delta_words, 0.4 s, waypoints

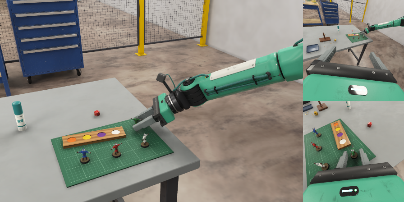R -40 469 752, -85 53 -3, -4 -1 100, 39. L -238 201 53, 9 29 95, 99 3 -10, 110. Camera 1309, 1 46 89, 100 -1 0

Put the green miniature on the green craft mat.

R right 2 up 2 open 17 L right 0 tipaway 0
